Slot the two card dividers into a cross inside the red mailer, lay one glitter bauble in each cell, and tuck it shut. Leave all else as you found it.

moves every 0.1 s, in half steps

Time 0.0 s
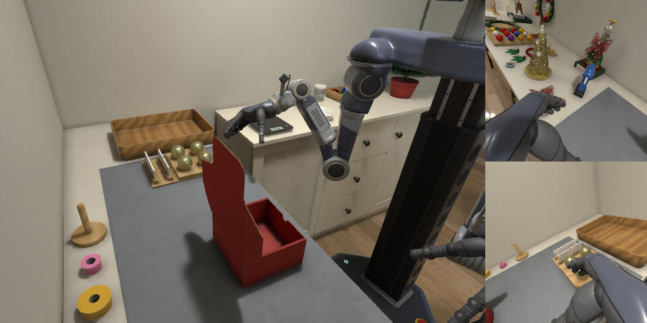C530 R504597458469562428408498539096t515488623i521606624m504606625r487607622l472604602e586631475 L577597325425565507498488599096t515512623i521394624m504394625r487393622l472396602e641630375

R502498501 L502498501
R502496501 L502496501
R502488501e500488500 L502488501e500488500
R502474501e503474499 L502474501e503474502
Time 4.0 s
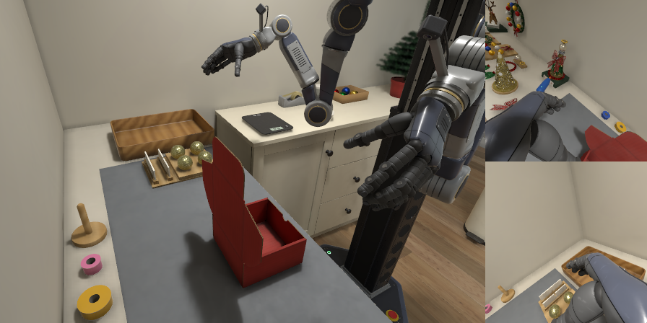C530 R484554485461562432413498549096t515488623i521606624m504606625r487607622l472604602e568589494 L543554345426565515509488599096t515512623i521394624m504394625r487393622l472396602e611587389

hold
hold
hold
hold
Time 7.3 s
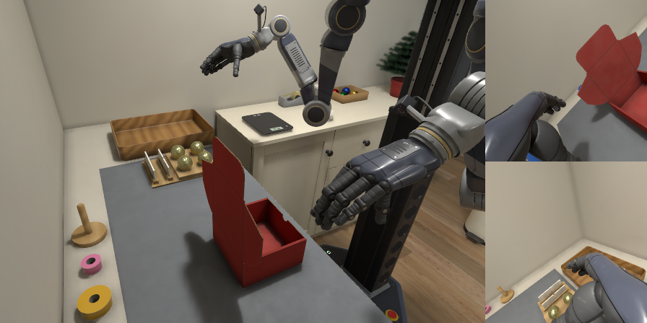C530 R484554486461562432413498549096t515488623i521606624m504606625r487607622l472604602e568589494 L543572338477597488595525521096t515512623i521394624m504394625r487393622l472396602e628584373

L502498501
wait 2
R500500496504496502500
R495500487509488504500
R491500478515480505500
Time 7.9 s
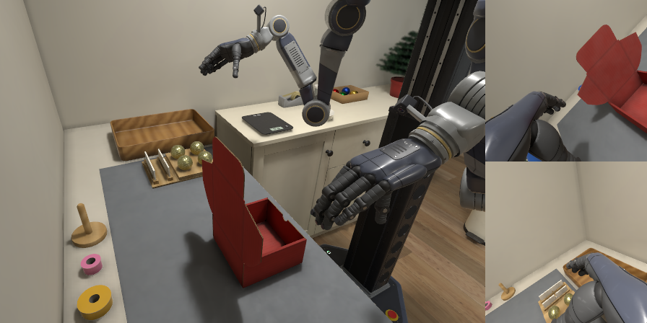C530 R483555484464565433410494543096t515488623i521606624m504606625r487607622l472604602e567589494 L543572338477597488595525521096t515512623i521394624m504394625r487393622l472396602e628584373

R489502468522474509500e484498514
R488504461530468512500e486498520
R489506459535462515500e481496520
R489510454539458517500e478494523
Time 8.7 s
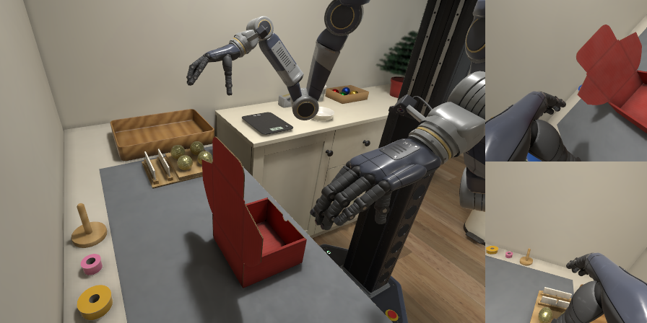C530 R478563466479591464410468471096t515488623i521606624m504606625r487607622l472604602e558586504 L543572338477597488595525521096t515512623i521394624m504394625r487393622l472396602e628584373

R498534472539458515500e482490531
R499534479536462513500e486490529
R501530485532468511500e490490524
R503526490525474508500e492492521
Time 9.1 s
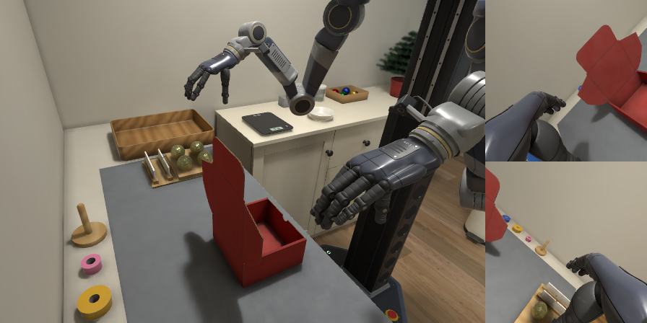C530 R477570462478596483425472440096t515488623i521606624m504606625r487607622l472604602e555584510 L543572338477597488595525521096t515512623i521394624m504394625r487393622l472396602e628584373

R503520495518482504500e493496514
R504510497510490503500e496498509
R503502499504496502500
R502500501
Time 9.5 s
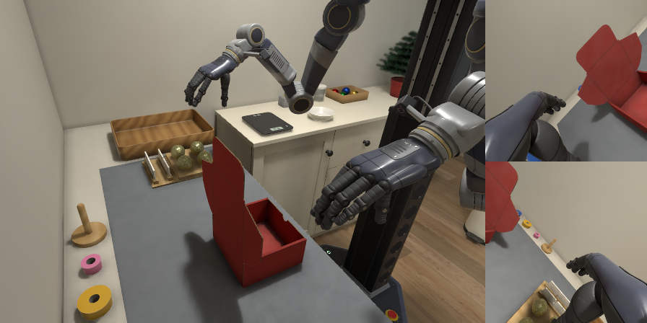C530 R478572462477597488430475433096t515488623i521606624m504606625r487607622l472604602e554584512 L543572338477597488595525521096t515512623i521394624m504394625r487393622l472396602e628584373

hold
hold
hold
hold
R504498502
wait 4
Ri501500500r500492501l500499501
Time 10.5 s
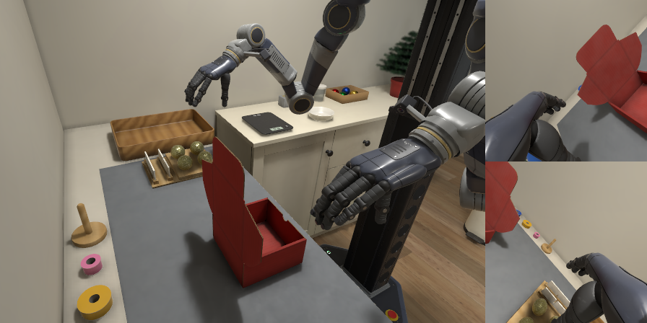C530 R478572462477597488430475434096t515488623i521606624m504606625r487607622l472604602e554584512 L543572338477597488595525521096t515512623i521394624m504394625r487393622l472396602e628584373

Ri502500500m501500500r500462496l502480507
Ri502500500m502500500r502437471l505448498
Rm502500500r502447450l507438471
Rr502474451l505459452
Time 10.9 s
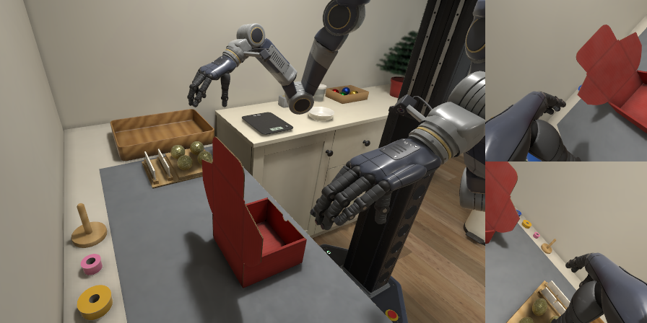C530 R478572462477597488430475434096t515488623i523605624m505606625r488553606l475565607e554584512 L543572338477597488595525521096t515512623i521394624m504394625r487393622l472396602e628584373

Rr501495473l502486462
Rl500500482
hold
R487510503503504499500t500508501i500489501m500492500r500501499l501501498
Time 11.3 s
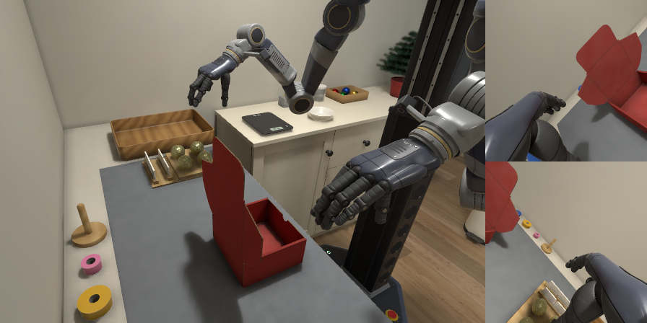C530 R478572462477597488430475434096t515488623i523606624m506606625r490539567l478538561e554584512 L543572338477597488595525521096t515512623i521394624m504394625r487393622l472396602e628584373

R463532507507508495500t500512501i500485501m500488500r500501499
R443550508512512493500t500512501i501487500m500488500
R431560509515514492500t500512500i501489500m500488500
R427564509515514492500t500513500i500488500m500488500
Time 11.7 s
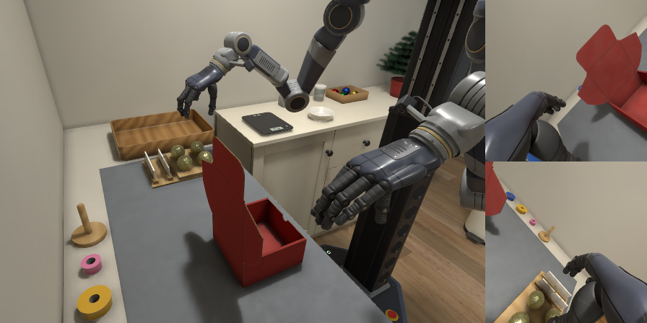C530 R466583464482598498423485438074t515502624i524589625m506592625r490540566l479539560e549581513 L543572338477597488595525521096t515512623i521394624m504394625r487393622l472396602e628584373

R427564509515516492500t500513500i500487500m500488500
R428566507518516491500t500512500i500488500m500488500
R429568503518516491500t500511500i500488500m500488500
R437570491512516495500t500510500i500488500m500488500
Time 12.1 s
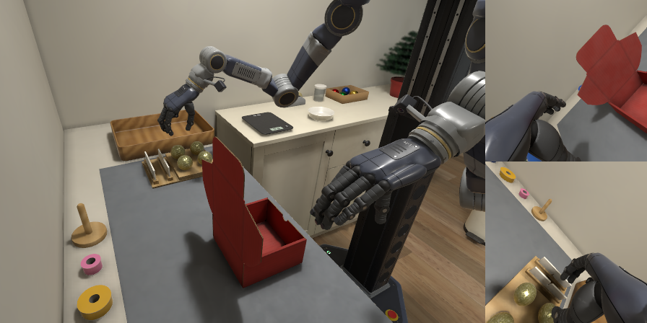C530 R450598466491599512416499446043t515517624i524573625m506577625r490540566l479539560e538576511 L543572339477597488595525521096t515512623i521394624m504394625r487393622l472396602e628584373

R448574474503514504500t500509500i500489500m500488500e477490480
R464570464498512508500t500510500i500495500m500490500e490498479
R477556464497508510500t500508500i500497500m500495500
R489536472496506507500t500504500m500497500
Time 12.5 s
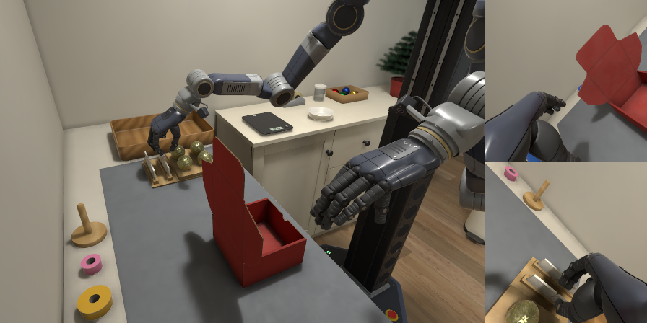C530 R441613459489598514411497454020t515528625i524563626m506564626r490540566l479539560e534575507 L543572338477597488595525521096t515512623i521394624m504394625r487393622l472396602e628584373

R497516487i500498500
Rt500505498i499496499m500495498r500500498l500500499
Rt500502500i500500499m500499500r500500499
Ri500501500
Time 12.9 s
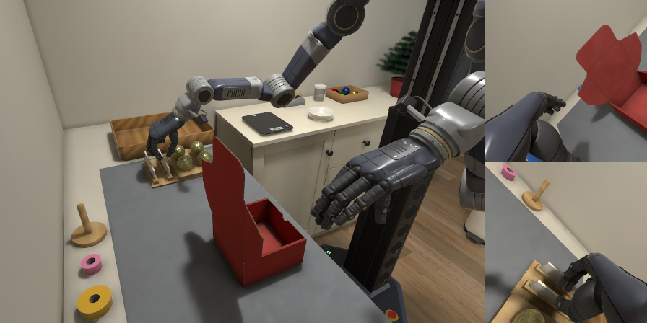C530 R440615457488598513411495455014t515532624i523560625m506561625r490540566l479539559e534575505 L543572338477597488595525521096t515512623i521394624m504394625r487393622l472396602e628584373

R503508499t500499500i500501500m500501500
R503526499t501505499i500496500m500497499r500500499
R504536500502498501500t500502500i499500500m500499500r500500501
R504536500t500506498i500499499m500497499r500500499l500500499
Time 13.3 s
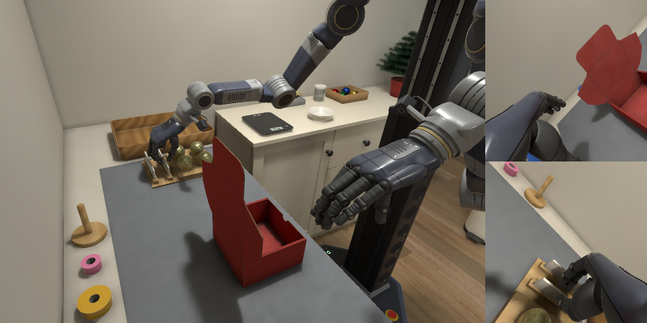C530 R440619457488598513411495455011t515534624i524560625m506560625r490540565l479539559e535576505 L543572338477597488595525521096t515512623i521394624m504394625r487393622l472396602e628584373

R503524499t499498501i500501501m500501501r500500501l500500501
R502510501
hold
Rt500499500
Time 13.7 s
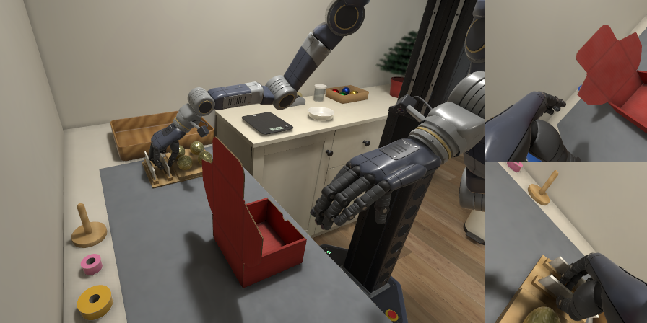C530 R441623457487598514411495455013t515533624i523561626m506561625r490540566l479539560e536577504 L543572338477597488595525521096t515512623i521394624m504394625r487393622l472396602e628584373

hold
Rt500506500i500493500m500495500
Rt500505500
Rt500505500i500492499m500494500
Rt500505500i500494499m500494500
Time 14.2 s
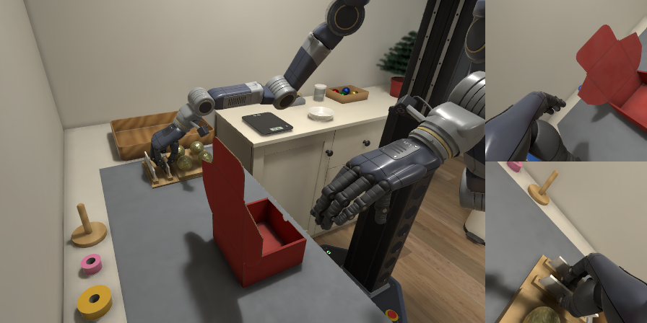C530 R441623457487598514411495455003t515537624i524554626m506556626r490540566l479539560e536577505 L543572338477597488595525521096t515512623i521394624m504394625r487393622l472396602e628584373

R502478501t501500500i500498499m500497500
R502444501t501505498i499497498m500499498r500500499l500500499
R508420502499498502500t501510496i499495498m500498497r500500497l501500497
R521414503500494500500
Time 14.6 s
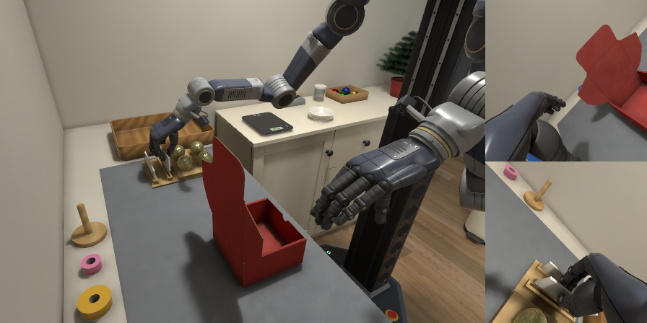C530 R441613457487598513411494454001t515538624i524553625m506554625r490540565l479539559e535576505 L543572338477597488595525521096t515512623i521394624m504394625r487393622l472396602e628584373

R545430509500486500500r500500497l501501497e511502523
R573460516500474500500t501507498m500496499r500500497l501500497
R591482518501466498500i498495498r500500497
R599488517501462498500r500500497l500500498
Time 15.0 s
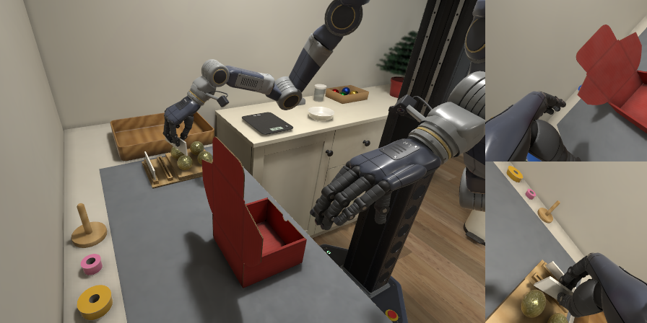C530 R455603460484598511421494440000t515538624i524552626m507554625r490540561l479539555e544580511 L543572339477597488595525521096t515512623i521394624m504394625r487393622l472396602e628584373

R596492509500462500500
R591494496498462499500t501508497i499496499r500501497l500500498
R583496472499462497500
R574498445501464498500l500501498
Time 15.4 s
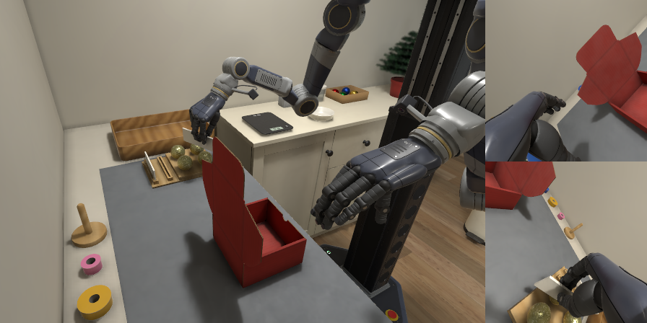C530 R472601460482598506438494422000t515538624i524553626m507554625r490540559l479540553e558585510 L543572339477597488595525521096t515512623i521394624m504394625r487393622l472396602e628584373

R567500424501466498500
R560500414501466498500r499501499
R557500412500466500500e478494500
R554500413500468500500l500501499
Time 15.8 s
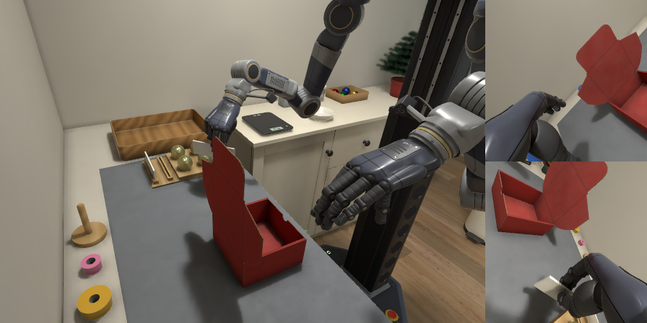C530 R488601440481598502464495407000t515538624i524552626m507554625r490541557l479541552e558586508 L543572338477597488595525521096t515512623i521394624m504394625r487393622l472396602e628584373

R554500413498468499500r500501499
R556500414498468499500
R556498414500468500500
R554498413500468500500
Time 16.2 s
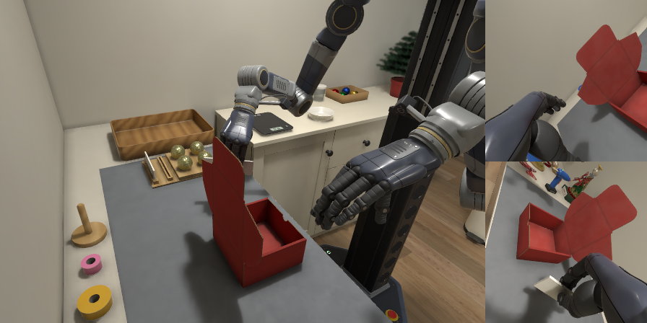C530 R498601423482598498484495401000t515538624i524552626m507554625r490542556l478542551e549583505 L543572338477597488595525521096t515512623i521394624m504394625r487393622l472396602e628584373

R554498413498468499500
R554500413498468499500
R551500414498466499500
R544500415497466501500e442468454
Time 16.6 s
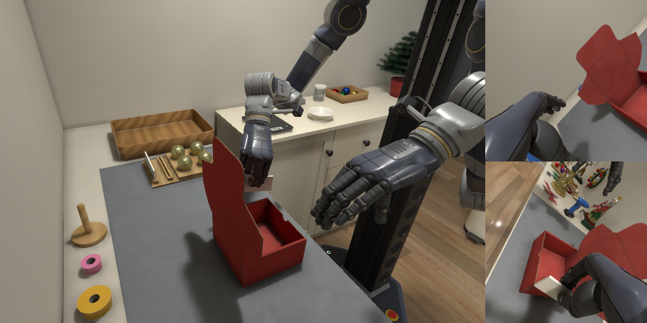C530 R511601400483598493513495401000t515538624i524552626m507554625r490542556l478542551e538578497 L543572338477597488595525521096t515512623i521394624m504394625r487393622l472396602e628584373

R534502421497466501500
R521504430498464499500
R511504441498468499500
R506502452498474499500
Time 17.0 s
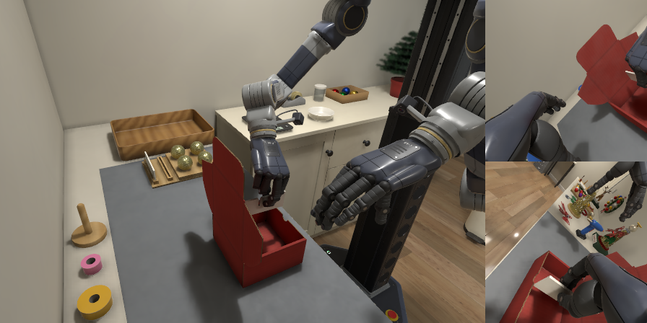C530 R517602385486598489535495407000t515538624i524552626m507554625r490542556l478542551e527571486 L543572338477597488595525521096t515512623i521394624m504394625r487393622l472396602e628584373

R504500469497482501500
hold
R502498501
R501498503500500500500
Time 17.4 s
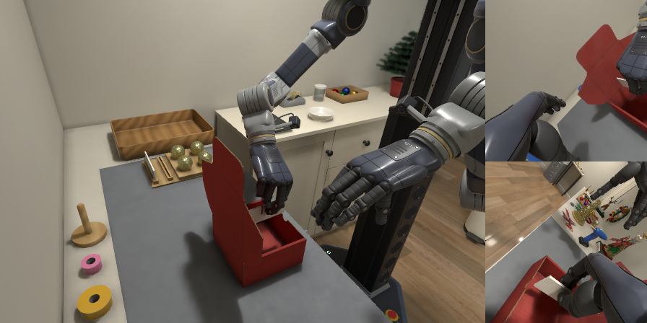C530 R517602379487598487545494411000t515538624i524552626m507554625r490542556l478542551e526568482 L543572338477597488595525521096t515512623i521394624m504394625r487393622l472396602e628584373

hold
R501500503
hold
hold
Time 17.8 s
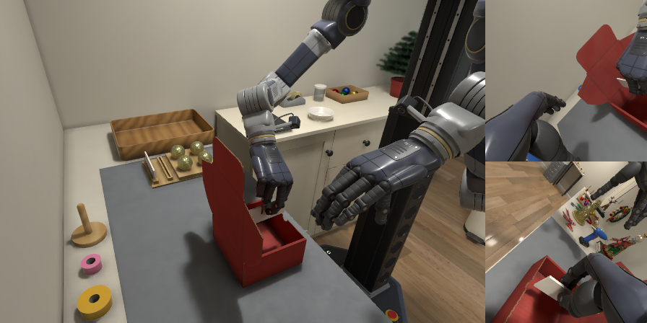C530 R517602379487598487545494411000t515538624i524552626m507554625r490542556l478542551e526568482 L543572338477597488595525521096t515512623i521394624m504394625r487393622l472396602e628584373

R500500504t502508498r500501499
R499500506
R500500504
hold
hold
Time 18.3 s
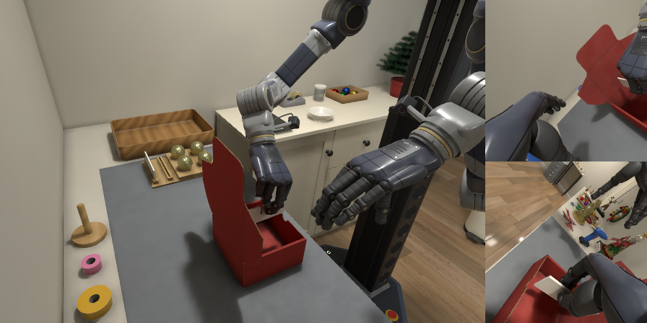C530 R517603380487598487545494411000t515538624i524553626m507554625r490543556l478542551e526569482 L543572338477597488595525521096t515512623i521394624m504394625r487393622l472396602e628584373

R496524500494506495500
R491552500489510490500
R493572501
R497576501496502498500
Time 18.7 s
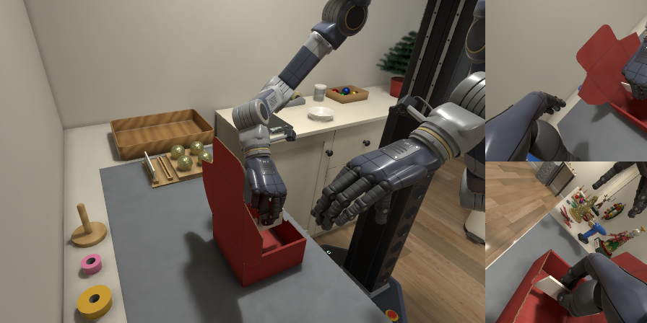C530 R516611379490598483541489409000t515538624i524553626m507554625r490543556l478542551e530572483 L543572338477597488595525521096t515512623i521394624m504394625r487393622l472396602e628584373

R500562500
R501544503
R503528504
R501518503
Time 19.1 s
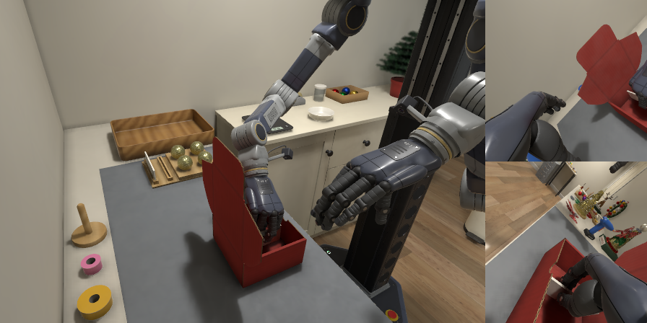C530 R516624379491598483541488410000t515538624i524553626m507554625r490543556l478542551e533575483 L543572338477597488595525521096t515512623i521394624m504394625r487393622l472396602e628584373

hold
R501502503
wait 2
Rt501504499i500498499m500498499
Rt499500500i500500501m500499500
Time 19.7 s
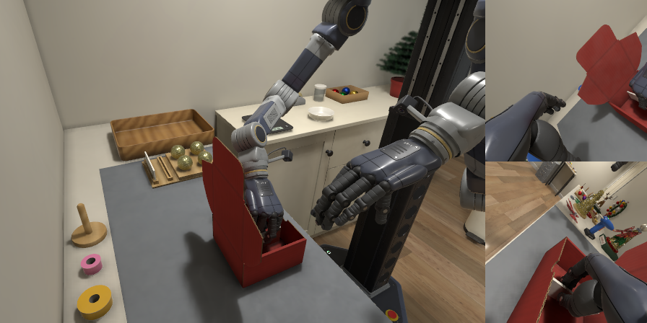C530 R516624379491598482541487410000t515538624i524553626m507554625r490543556l478542551e533575483 L543572338477597488595525521096t515512623i521394624m504394625r487393622l472396602e628584373

Rt500498500i500502500m500502500
Rt500497500i500503500m500503500
Rt500496500i500504500m500504500
Rt500493500i500511500m500508500r500499502l500499501
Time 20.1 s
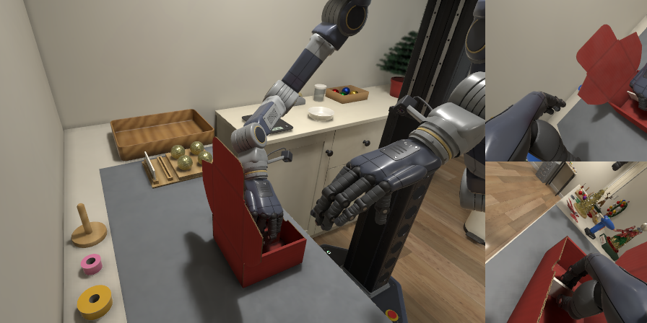C530 R515625379491598482541488409008t515534624i524557626m507558625r490543556l478542551e533575483 L543572338477597488595525521096t515512623i521394624m504394625r487393622l472396602e628584373

Rm500507500r500498506l501497503
Ri500506499r500499504l501498505
Rr500497504
Rr500499505l500500502
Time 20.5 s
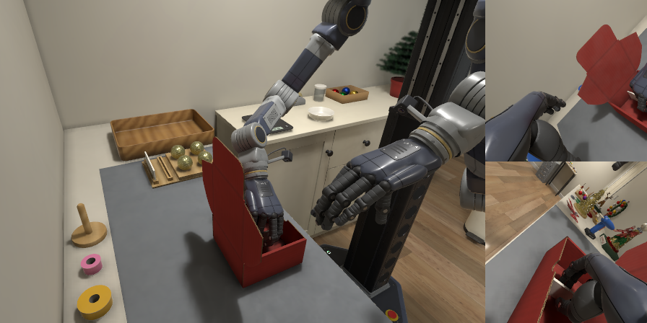C530 R516625379491598482541488409020t515530624i524564625m507564625r490541561l479539555e533575483 L543572338477597488595525521096t515512623i521394624m504394625r487393622l472396602e628584373

R502480501l500501503e488492501
R502446501
R499420506500502500500r500500502l500500503
R496412513500504500500r500500501
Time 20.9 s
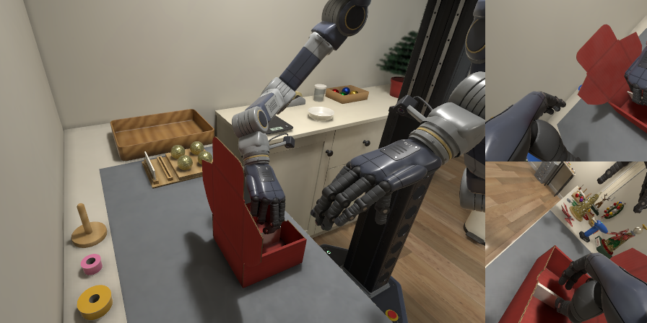C530 R516615379490598482540488409020t515529624i524564625m507564625r490540565l478540558e531573484 L543572338477597488595525521096t515512623i521394624m504394625r487393622l472396602e628584373

R489426526503514499500
R485456539504526497500
R481482548504534497500
R476490553504536497500
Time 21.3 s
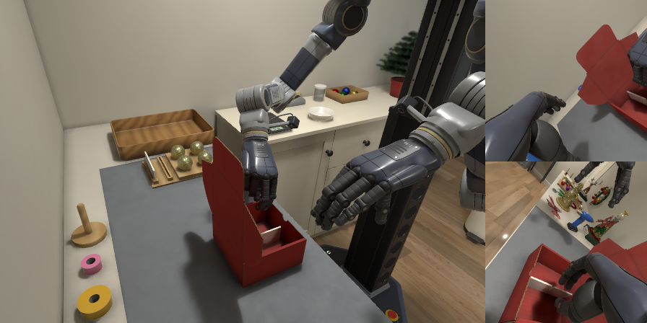C530 R511604389489598487520489403020t515529624i524564625m507564625r490540566l478539559e532575490 L543572338477597488595525521096t515512623i521394624m504394625r487393622l472396602e628584373

R474492557504536497500e524518536
R474492557504536497500
R473494556504534497500
R469494558502534496500
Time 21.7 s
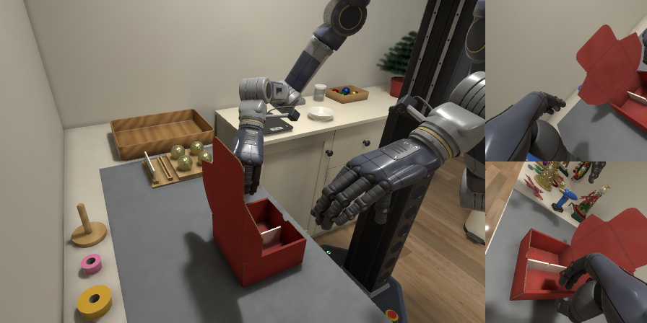C530 R505603401488599492493491401020t515529624i524564625m507564625r490540566l478539559e538579497 L543572338477597488595525521096t515512623i521394624m504394625r487393622l472396602e628584373

R458496564501534494500
R444498573496530489500
R434500579494528486500
R431502582494528486500
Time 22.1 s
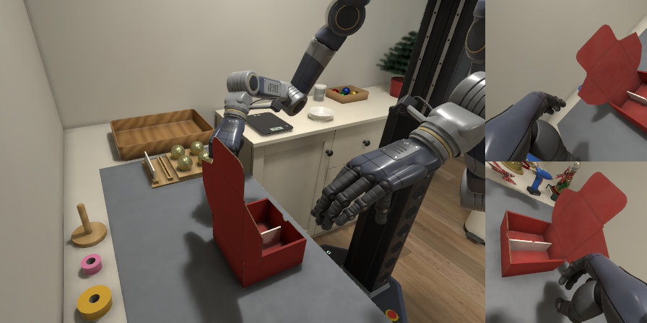C530 R494602415494599491472490405020t515529624i524564625m507564625r490540566l478539559e545582503 L543572338477597488595525521096t515512623i521394624m504394625r487393622l472396602e628584373

R427504580494528486500e502496523
R428504578494528486500e496492522
R430502579494530486500e492492521
R433502578492530485500
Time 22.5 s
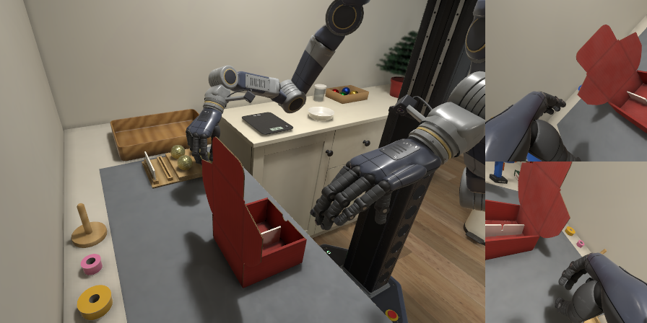C530 R476603434504599486448490415020t515529624i524564625m507564625r490540566l478539559e545581507 L543572338477597488595525521096t515512623i521394624m504394625r487393622l472396602e628584373

R430502579492528485500
R430502579494528486500
R430502579494528486500
R431504577493530488500
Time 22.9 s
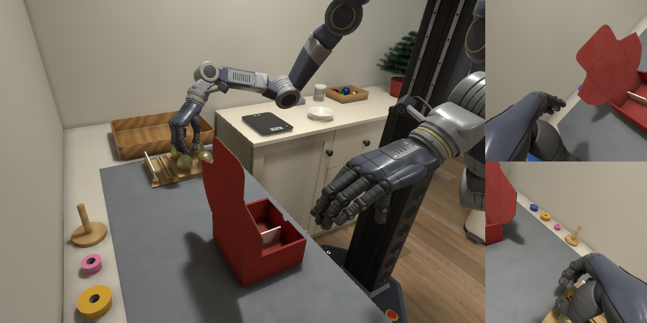C530 R463604449511597479432492427020t515529624i524564625m507564625r490540566l478539559e541578511 L543572338477597488595525521096t515512623i521394624m504394625r487393622l472396602e628584373

R426508564493530488500
R419516543495528488500
R417526510496526494500
R419538478498524499500
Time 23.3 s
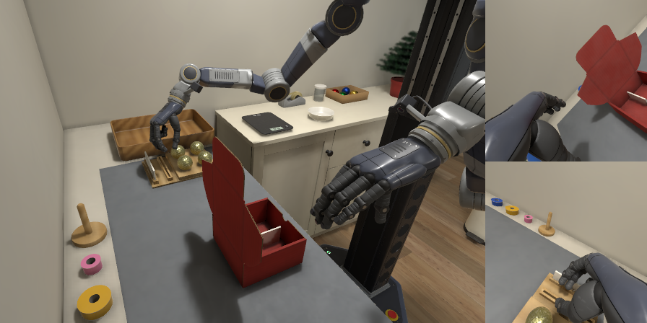C530 R445608458514595472417496444020t515529624i524564625m507564625r490540566l478539559e531572510 L543572339477597488595525521096t515512623i521394624m504394625r487393622l472396602e628584373

R429538463502520501500 L503500499
R442532463502516501500
R461520474501512503500
R486508488
